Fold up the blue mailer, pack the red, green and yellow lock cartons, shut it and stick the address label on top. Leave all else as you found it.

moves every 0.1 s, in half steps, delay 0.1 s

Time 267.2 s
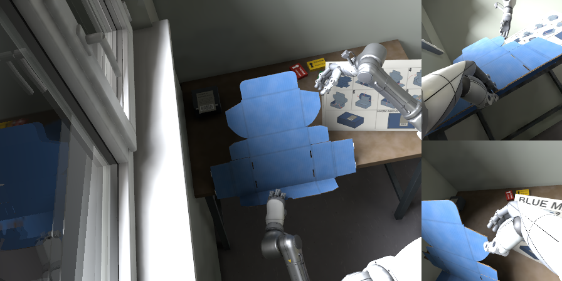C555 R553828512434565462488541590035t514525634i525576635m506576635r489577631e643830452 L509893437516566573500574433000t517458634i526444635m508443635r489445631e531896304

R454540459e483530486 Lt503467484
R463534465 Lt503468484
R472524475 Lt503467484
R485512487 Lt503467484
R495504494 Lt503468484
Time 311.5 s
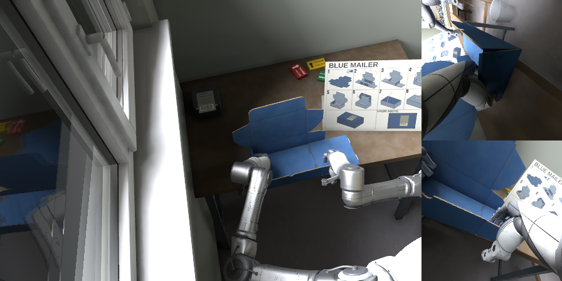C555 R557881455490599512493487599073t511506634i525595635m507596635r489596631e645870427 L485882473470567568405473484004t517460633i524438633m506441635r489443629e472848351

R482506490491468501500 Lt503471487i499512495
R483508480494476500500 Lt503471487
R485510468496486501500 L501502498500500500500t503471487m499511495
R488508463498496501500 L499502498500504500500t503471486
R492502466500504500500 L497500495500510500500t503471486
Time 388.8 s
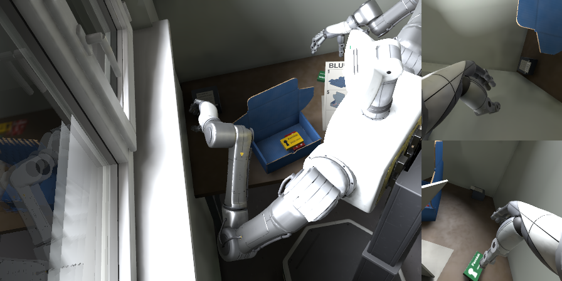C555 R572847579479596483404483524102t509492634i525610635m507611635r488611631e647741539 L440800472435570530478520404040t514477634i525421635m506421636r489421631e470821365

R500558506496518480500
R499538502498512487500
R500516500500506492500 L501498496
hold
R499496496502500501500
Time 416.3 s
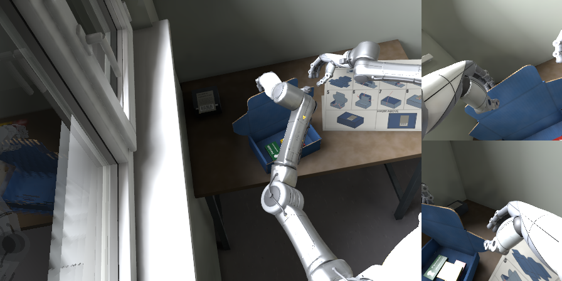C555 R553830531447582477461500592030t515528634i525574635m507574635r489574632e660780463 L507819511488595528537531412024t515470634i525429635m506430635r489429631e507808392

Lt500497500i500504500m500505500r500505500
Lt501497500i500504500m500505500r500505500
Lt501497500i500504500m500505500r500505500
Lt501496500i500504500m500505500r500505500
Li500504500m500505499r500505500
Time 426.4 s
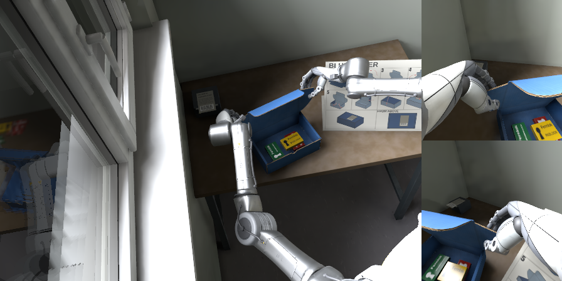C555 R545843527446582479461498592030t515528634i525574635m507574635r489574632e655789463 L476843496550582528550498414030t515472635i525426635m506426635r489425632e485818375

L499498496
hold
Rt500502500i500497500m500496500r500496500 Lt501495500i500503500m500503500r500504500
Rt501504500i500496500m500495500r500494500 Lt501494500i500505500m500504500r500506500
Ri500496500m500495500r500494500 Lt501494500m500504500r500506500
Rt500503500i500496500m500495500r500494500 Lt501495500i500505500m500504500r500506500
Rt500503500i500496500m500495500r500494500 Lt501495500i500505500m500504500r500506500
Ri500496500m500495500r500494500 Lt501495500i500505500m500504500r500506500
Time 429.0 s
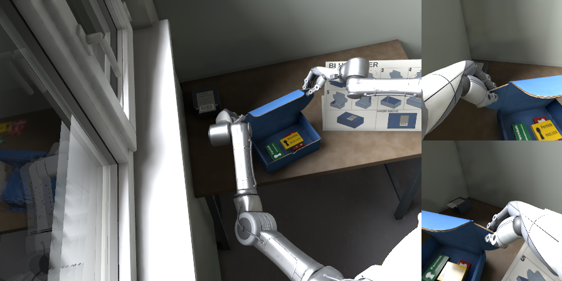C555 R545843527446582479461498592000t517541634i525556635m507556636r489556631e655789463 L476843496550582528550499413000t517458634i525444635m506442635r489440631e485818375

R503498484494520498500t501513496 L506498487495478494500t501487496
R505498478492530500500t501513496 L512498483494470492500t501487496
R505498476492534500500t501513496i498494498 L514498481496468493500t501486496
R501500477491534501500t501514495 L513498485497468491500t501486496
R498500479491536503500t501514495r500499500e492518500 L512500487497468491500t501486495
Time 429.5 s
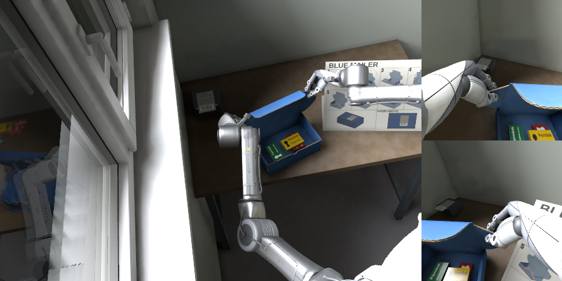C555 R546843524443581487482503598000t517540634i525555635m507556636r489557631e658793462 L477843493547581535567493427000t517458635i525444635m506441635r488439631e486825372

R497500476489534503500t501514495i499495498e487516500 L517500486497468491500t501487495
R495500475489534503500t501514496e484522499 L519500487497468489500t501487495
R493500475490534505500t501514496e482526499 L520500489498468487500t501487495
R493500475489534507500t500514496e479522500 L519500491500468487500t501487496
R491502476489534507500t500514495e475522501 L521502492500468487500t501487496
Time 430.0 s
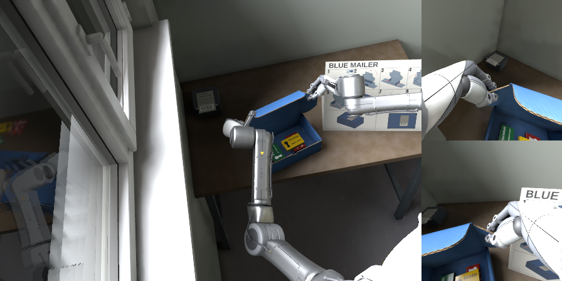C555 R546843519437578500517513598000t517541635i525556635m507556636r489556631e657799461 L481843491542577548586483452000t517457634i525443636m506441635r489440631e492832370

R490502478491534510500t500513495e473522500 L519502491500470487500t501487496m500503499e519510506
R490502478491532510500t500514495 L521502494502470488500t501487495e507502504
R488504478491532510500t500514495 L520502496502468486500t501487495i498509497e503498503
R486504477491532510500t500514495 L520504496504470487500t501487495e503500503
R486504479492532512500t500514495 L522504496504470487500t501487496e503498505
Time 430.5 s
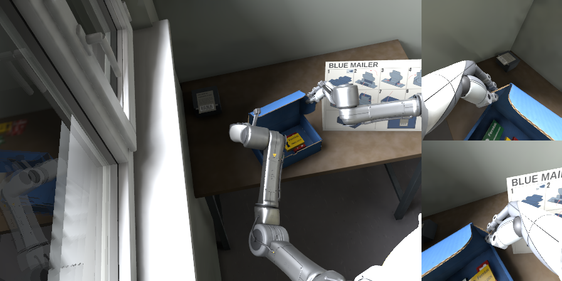C555 R545843516433573513541522588000t517540635i525556635m507556636r489556631e654802461 L484843490535573559594475476000t517457634i525443636m506441635r489441630e494834370

R483504480492532512500t500514495 L522504496504470487500t501487496e505496506
R483504480493532515500t500514495e460536494 L524504497506470487500t501487496e505496506
R481504480495532515500t500514495m499494497e458552487 L524506497507472490500t501487495e505498506
R482506478498532514500t500515495e453564481 L524508497511472491500t501486495r500501500e511504505
R481506480500530515500t500515495e450566478 L524510497513474491500t501486495r500501500
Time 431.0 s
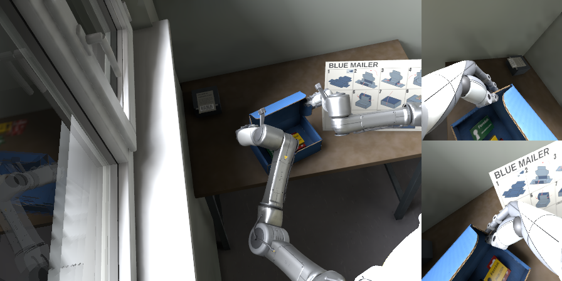C555 R543844513432567531563532571001t517540634i525556636m506557636r489557631e647811460 L487844489522566571595467501001t517458634i526442636m507440635r489440631e494835370

R483508480502528513500t500515495e451566475 L525512495516478495500t501486495
R486512477506524514500t500515495m500492497e459570469 L524516491520482498500t501486495
R489516474514520517500t500515495e472574462 L524522484525486501500t501486495
R495520469521514519500t500515495r500498499e488578457 L522528482528492504500t501486495
R500526466528506519500t500514496e505578451 L521532479531498508500t501486495
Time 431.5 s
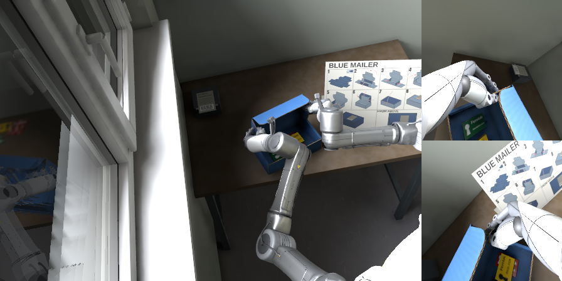C555 R542846508435556552575535557002t517540634i525557636m507559636r489558631e638828453 L491846486506553584593466514002t517459634i526442636m507439635r489440631e499842367

R502528467532500518500t500514496e513582443 L519534479533502508500t502486496
R501532469533496516500t500514496e514586433 L517536480532504510500
R503532471533494516500t500514496i498492497e514590421 L514538481532506512500e517550445
R503534471533494514500t500514496e511592409 L512538481531508514500
R504532474534490513500t500514495m499490496e509586402 L512538481531510516500
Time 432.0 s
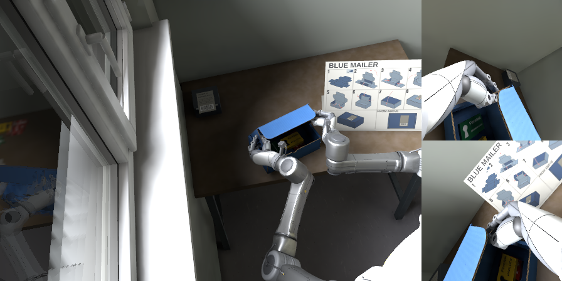C555 R544853502430527566571526566003t517540635i525558636m507559637r489557631e642854432 L493853479501526597597476505002t517459635i526442636m507439636r489439631e502857351

R505532478535486509500t500514495e509580396 L509538484528514517500
R505530483533484502500t500514495e515560410 L506534487521518519500e505524458
R506524487529480494500t500514496e525536441 L503528490512522521500e514526462
R505516491521480494500t500514496e526518468 L502520494507518517500e513520473
Rt500514496r500499500e514506488 L503512497503512509500e506510487
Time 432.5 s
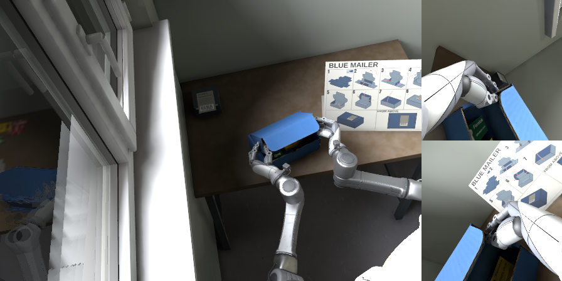C555 R547858499423511563564508577003t517540635i525558636m507559637r489557631e645867415 L494858476509511599599492492003t517459635i526441637m507439636r489440631e503863341

Rt500514496 Li497512495m499507497
Rt500514495
Rt500514495r500498499
Rt500507498i499496499m500495498r500499500 Lt502487496i497511496m500505498
Rt500500501i500501500m500500501r500501500e494504492 Lt502489497
R494498494t500499500m500501500e490508484 Lt502490497i498510497
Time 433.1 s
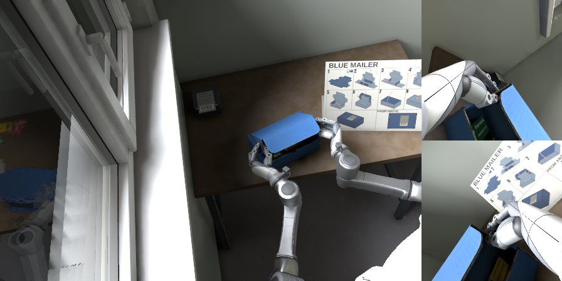C555 R547859498422510561562506578003t517539635i525557636m507559637r489557631e647868413 L494859476511510599599494490004t517459635i526440636m506439636r489440631e505865339

R495498494m500501500r500501500e491510483 L502504501t502491498
R497500495t500500499i500500499m500501499r500501500e490508484 Li498510497r501500500
Ri500500499m500501500r500502500e490508484 Lt502491498
R505498485t499496499i499504499m500505499r500505500e491516468 Lt503490497i498509497
R518498462t499493499i500509499m500510499r500509500e496528438 Lt503490497m500504498r499500500
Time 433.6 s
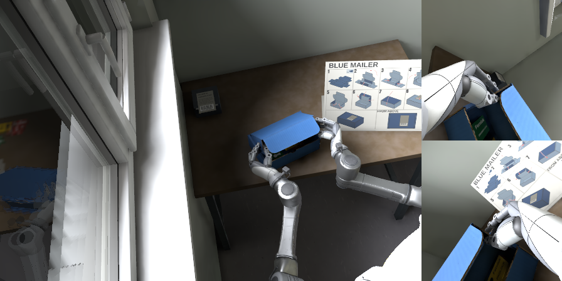C555 R547859498421510560561506579008t516537635i525561636m507562637r489559631e645870408 L494859476511510599599494490005t517461635i526441637m507439636r489440631e504864339

R535498454t499491500i500512499m499512499r500511500e502532419 Lt503491497
R552496468t498491500i500512500m499510499r500510500e515524425 Lt503492498
R568494490t498490500i500510500m500508499r500511500e523516440 Lt503492498
R582492506t498490500i500509501m500508500r500511500e534510456 Lt503492498
R577492513500498494500t498489500i500509500m500509500r500512500e552498489 Lt503492498
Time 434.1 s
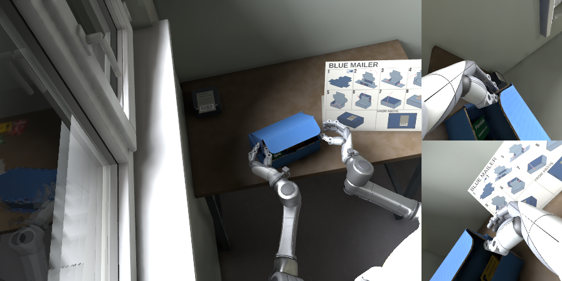C555 R558858490420511560560506580035t514525634i525576635m506576635r489574631e648877391 L494859476511510599599494489004t517460635i526441637m507440636r488440631e504864339

R557492513496492478500t498489500i500510500m500510500r500512500 Lt503492498
R538490512493488469500t498489500i500510500m500510500r500511500 Lt503492498
R526486510492486466500t498489500i500510500m500511500r500511500 Lt503492498
R518480510492486466500t498489500i500511500m500511500r500511500 Lt503492498
R510474509492484464500t498489500i500511500m500511500r500511500 Lt503492498
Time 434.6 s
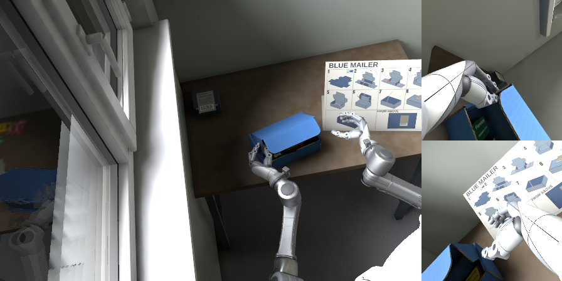C555 R572857494420528552554499584067t512508634i525592636m506592636r489592631e664872397 L494859476511510599599494489004t517460635i526441637m507440636r488440631e504864339

R501470509492484464500t499492499i500508500m500508500r500508500e539446590 Lt503492498
R497466510490484465500t500497500 Lt503492498
R489462509489484467500 Lt504492498
R483460509489482467500t500501500 Lt504492498
R476458509489482467500 Lt504492498
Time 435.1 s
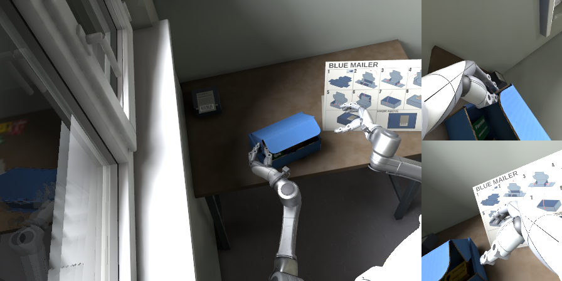C555 R571850496427558536538491592089t510498634i525603636m506603636r489604632e672856423 L494859476511510599599494489004t517460635i526441637m507440636r488440631e504865339

R470454508489480467500e479428588 Lt504492498
R463454505489480467500e470426585 Lt504492498
R459456504489480469500 Lt504492498
R455458503489480469500 Lt504492498
R453460502489478469500 Lt504492498m499503499
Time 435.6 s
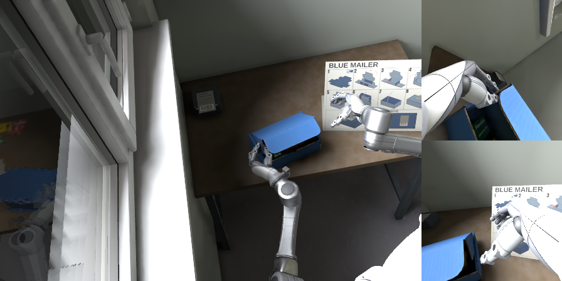C555 R564841497441578519521492598089t510499634i525603636m506603636r489604632e666841440 L494859476511510599599494489004t517460635i526441637m507440636r488440631e504864339

R448462499490478472500 Lt504492498
R445466496490478472500e436432551 Lt504492498
R442472492490476472500e437426550 Lt504492498
R440478490490476472500e431434540 Lt504492498
R439484487490476472500 Lt504492498
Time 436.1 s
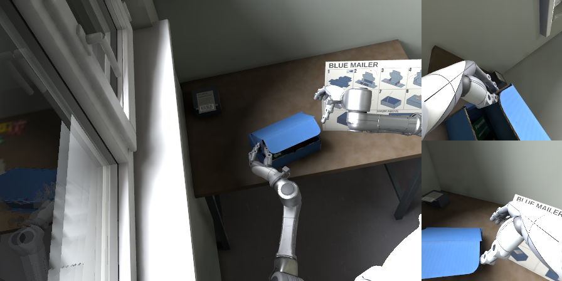C555 R551833497462593501499499600089t510499634i525603636m506603636r489604632e651823454 L494859476511510599599494489004t517460635i526441637m506440636r488440631e504865339

R438490485491474474500 Lt504492498
R439500481491474474500 Lt504492498
R440510477491474474500 Lt504491498
R439520473493474475500 Lt504492498
R440530469494472477500 Lt504492498
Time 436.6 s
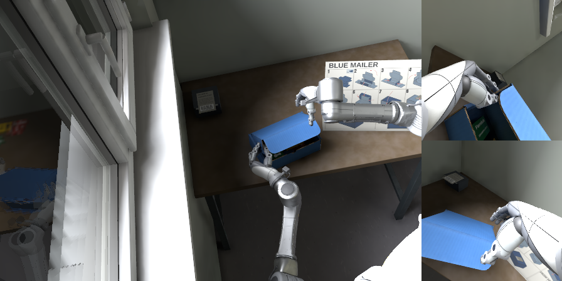C555 R534833492491598485475512596089t510499634i525603636m506603636r489604632e626810459 L494859476511510599599494489004t517460635i526441637m506440636r488440631e504865339

R449540470496476480500 Lt504492498
R464546474496482486500 Lt504492498
R480538483498490493500 Lt504491498
R494518492501496498500 Lt504491498
Lt504491498
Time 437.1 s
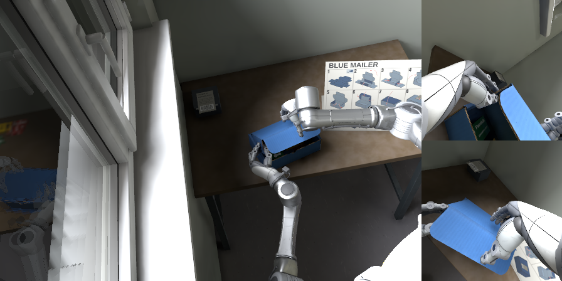C555 R525844486508598481462521590089t510499634i525603636m506603636r489604632e616811457 L494859476512510599599494489004t517460635i526441637m506440636r488440631e504865339

Lt504491498
Lt504491498
Lt504491498
Lt504491498
R502498501 Lt504491498
R501498502 Lt504491497
R502498501 Lt504491497
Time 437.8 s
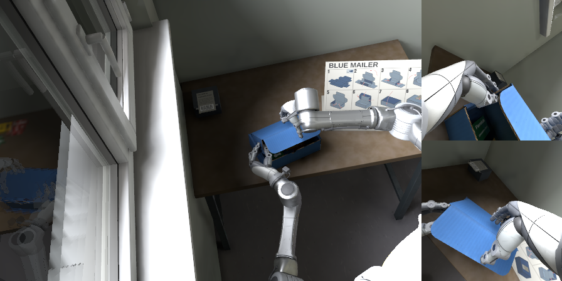C555 R525844486508598482461520590089t510499634i525603636m506603636r489604632e617811457 L494859476512510599599494489004t517460635i526441637m506440636r488440631e504865339

Lt504491498
Lt504492498
R501500498 Lt503494499i498506498m500502499
R502510499502502501500 Lt501498499i499502499m500501499
R503518497504504501500 Lt500500499i500499500m500499500
R503520497506502502500 L503500497r500499500
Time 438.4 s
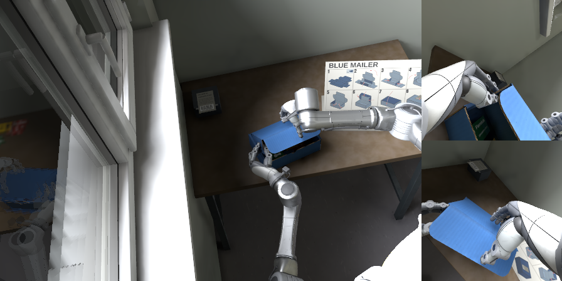C555 R525845486507598482462519591089t510499634i525603636m506603636r489604632e617812457 L494859476512510599599494489005t517461635i526440637m506439636r488440631e504865339

R503516497504502501500e504506499 Lt500501500i500499500m500499500r500498500
R502508499502502501500 L501500496m500499500r500498500
R502504499 L502500492t499504500i500498499m500497499r500496500
L509498471t499506500i500493499m500494500r500493500e522516477
L512498447t499508500i499488499m500492500r500491500e528526456
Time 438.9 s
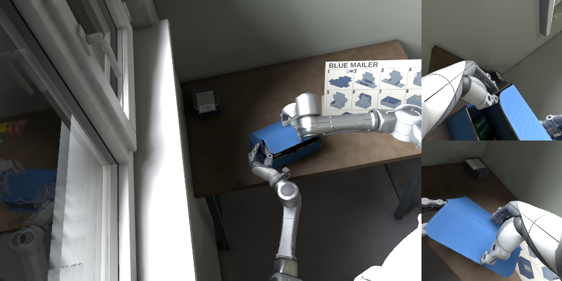C555 R525848486506599485464517592089t510498634i525603636m506603636r489604632e618813457 L495859475512511599599494488009t516462635i526438637m506437636r488438631e504865338

L498496439t499509500i499489499m500490500r500489500e516524448
R501498496502500501500 L472494441m500494500r500493500e515522450
L448492446t500503500i500498500r500497500e520520456
L437490453e512514462
R501498498 L455492469i500501500e505508478
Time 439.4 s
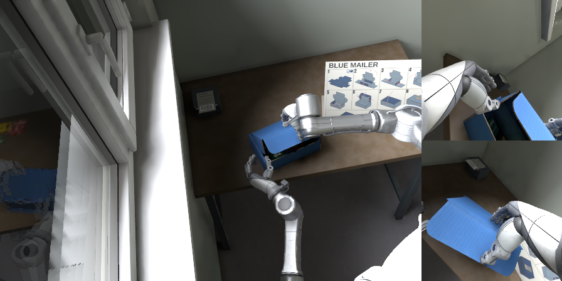C555 R525849486506599485463516592089t510498634i525603636m506603636r489604632e619813457 L488858460513511599599494488031t515473635i525425635m506426636r488425631e510872322

hold
hold
hold
hold
hold
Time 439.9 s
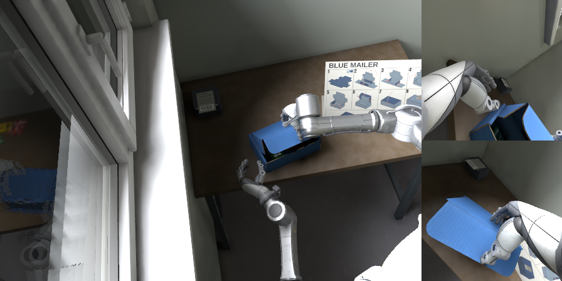C555 R525849486506599485463516592089t510498634i525603636m506603636r489604632e619814457 L484858458512511599599494488031t515473635i525426635m506426636r488426631e510873321

hold
L502498501
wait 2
Rt500501500
R501500498501500502500t500502500i500499500m500499500r500499500
R501508498509500505500t501505500i500495500m500495500r500495500
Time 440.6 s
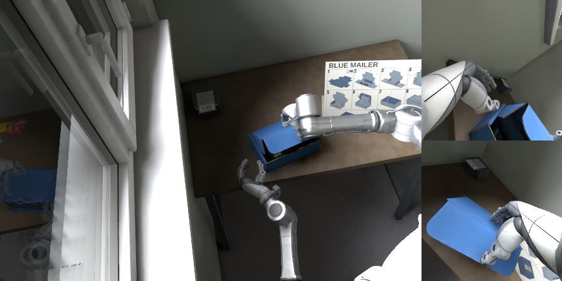C555 R525849486506599485463516592089t510498634i525603636m506603636r489604632e619814457 L484858458512511599599494488031t515473635i525426635m506426636r488426631e511873322

R502516499517500507500t501508500i500492500m500492500r500492500
R502520499522500509500t502511500i499500500m500495500r500490500
R502522499524500510500t500506501i500498501m500499500r500497500
R502520499522500509500t499505501i500498501
R502520501519500508500t499506500i500493500m500497500r500500499
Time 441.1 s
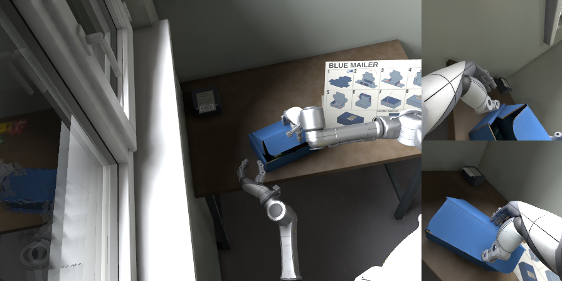C555 R525852487499600502463498593078t511505634i525599636m506598635r489595632e623819455 L485858458512511599599494488031t515473635i525426635m506426636r488426631e510873322

R501516502517500507500t500507500m500497500r500497500
R501516502517500505500t500506500
R501514502515500505500t500507500i500497500m500498500r500496500
R501514502513500504500t500507500i500497500m500497500r500497500
R501512502511500505500t500507500i500497500r500497500
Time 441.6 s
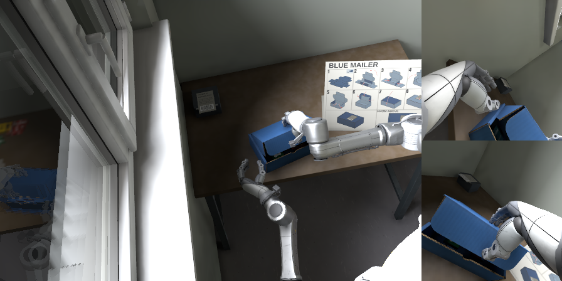C555 R525856488493598517463482591069t512509634i525593636m506595635r489591631e626824454 L484858458512511599599494488031t515473635i525426635m506426636r488426631e510873322

R501510502511500505500t500507500i500496500m500497500r500497500
R502508501511500504500t499507500i500496500m500497500r500497500
R502508501510500503500t499506500i500496500m500497500r500497500
R502508501t499505500
R501510502t499505500
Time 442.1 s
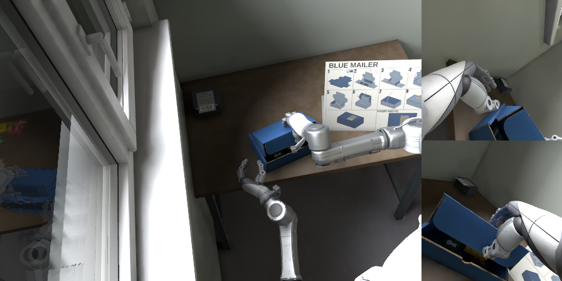C555 R525857489490596525464473589061t512513634i525589636m506590635r489587631e628827452 L484858458512511599599494488031t515473635i525426635m506426636r488426631e511873322

R501512502502500501500t499505500
R502516499506500502500t499506499i500499500e503506497
R506518495508500502500t498506499e506508495
R507518492510500503500t498505499
R507520490511502505500t498505500r500499500
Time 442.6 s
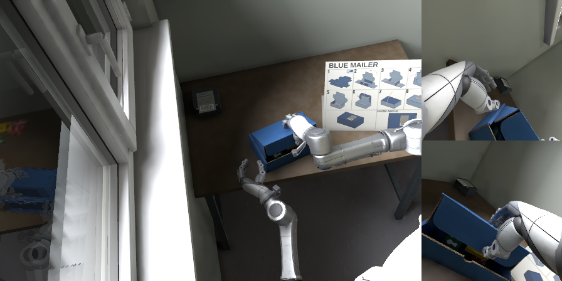C555 R525860488488595529464468588061t512513634i525589635m506590635r489587631e629828452 L484858458512511599599494488031t515473635i525426635m506426636r488426631e511872322

R508520488511500505500t498504500
R505514491508500502500t498505500
R504508495t498505500i500497500r500499500
Rt497506499
Rt497506499
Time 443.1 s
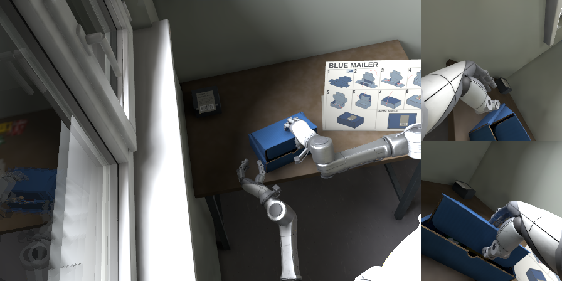C555 R526862487485592536466461585063t512512634i525591636m506592636r489588631e631832450 L484858458512511599599494488031t515473635i525426635m506426636r488426631e511872322

R502502499496500499500t497505499
R504504495485500493500t497505499
R505508491476502490500t497505500
R507510485474502490500t497506500m500497499
R510512480480500492500t497506500
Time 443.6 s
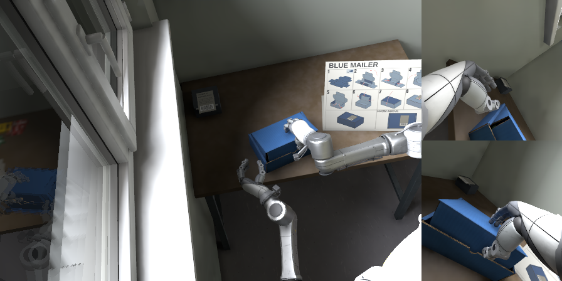C555 R526864485490597523465475590062t513514634i525591636m506594636r489587631e629830450 L484858458512511599599494488031t515473635i525426635m506426636r488426631e511872322

R510512474485500493500t500503500i499496500r500499500e499496504
R512512474487500494500t499497500i499499500m500495500r500503500
R510510476489500495500i500499500
R508508481492500498500i500499500m500496501 L501498498
R505506489496500499500m500495501
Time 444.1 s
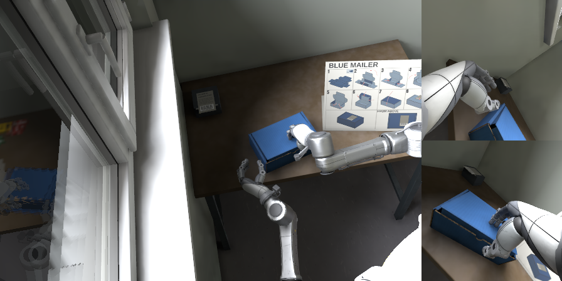C555 R529867479494599514464485592060t513514634i525589636m506591635r489589631e630830451 L485858458512511599599494488031t515473635i525426635m506426636r488426631e510873322

Rm500495500
hold
R501498498500500500500m500496499
hold
hold
hold
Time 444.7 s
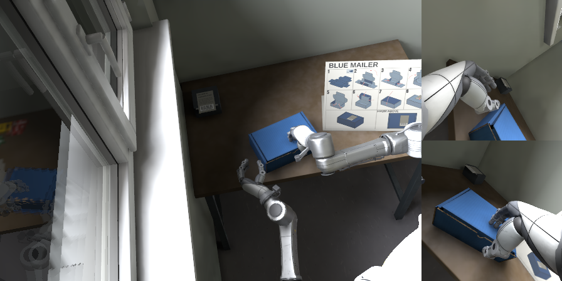C555 R529867478495599513464486592058t512513634i525589636m507586635r489589631e630831451 L484858458512511599599494488031t515473635i525426635m506426636r488426631e510873322

hold
R501500498m500500501
R501504496498500499500m500501500
R503512490492500498500
R504518487489500496500m500501500
R504512489490500497500
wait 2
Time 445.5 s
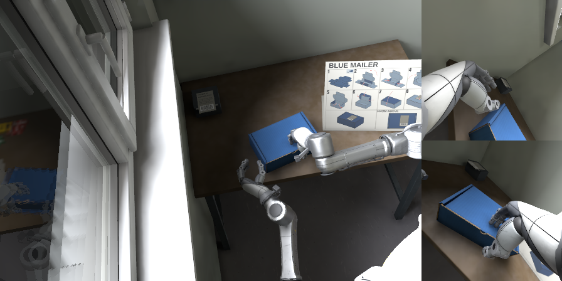C555 R530869477496600508463492593060t512513634i525589636m506590635r489589631e630832450 L484858458512511599599494488031t515473635i525426635m506426636r488426631e510873322

hold
R502464499t501503500i500497500m500496500r500497500 L493462515504492514500i500499500m500499500r500499500
R502428501499498498500t501507500i500493500m500493500r500493500 L484426533506486527500e497484556
R504418514496488499500t502510500i500491500m500492500r500490500 L474410544503484532500e479472569
R508434528494478498500t502509500i500495500m500490500r500495500 L462410547499486531500e467464572
